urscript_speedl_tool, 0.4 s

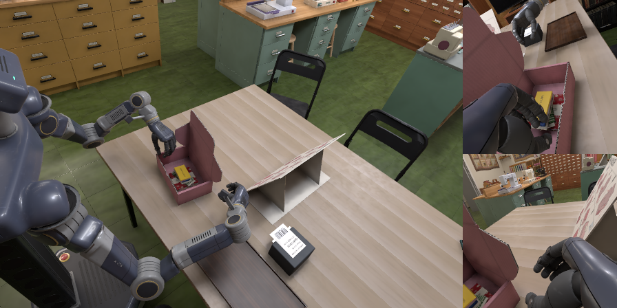R 73 851 632, -50 61 61, 70 -12 70, 31, tips 15 24 125, 21 69 125, 4 69 126, -12 70 122, -27 72 109. L -198 874 825, 0 98 -22, -88 10 46, 16, tips 15 -32 124, 21 -62 125, 4 -62 125, -12 -63 122, -28 -65 109. Base. Camera 992, 8 71 70, 99 -11 0

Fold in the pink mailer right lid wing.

speedl(in_tool([-0.010, 0.102, 0.047, -0.27, 0.41, 0.43]), a=5) # right
rq_move(173) # right
set_thumb([0.000, 0.000, 0.000]) # right
set_index([0.000, 0.000, 0.000]) # right
set_middle([0.000, 0.000, 0.000]) # right
set_ring([0.000, 0.000, 0.000]) # right
set_little([0.000, 0.000, 0.000]) # right
speedl(in_tool([-0.016, -0.137, 0.055, -0.26, -0.38, 0.42]), a=5) # left
rq_move(213) # left
set_thumb([0.000, 0.000, 0.000]) # left
set_index([0.000, 0.000, 0.000]) # left
set_middle([0.000, 0.000, 0.000]) # left
set_ring([0.000, 0.000, 0.000]) # left
set_little([0.000, 0.000, 0.000]) # left
set_base([0.000, 0.000, 0.000])
